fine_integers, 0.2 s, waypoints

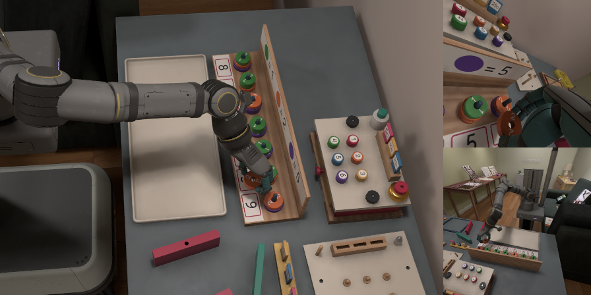R 581 -223 81, -1 1 -100, 65 -76 -1, 33, tips 12 16 104, 18 63 105, 3 62 105. Base. Camera 385 -813 1226, 10 50 -86, 99 -10 6
58068,-22253,8067,-29396,-10795,140,3331,1205,1649,10434,1789,6273,10548,326,6208,10500,0,0,0

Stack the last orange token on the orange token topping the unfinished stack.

62072,-24822,7770,-29478,-10826,81,1874,1291,2660,10268,1754,5535,10426,334,5979,10454,-4,-14,-3
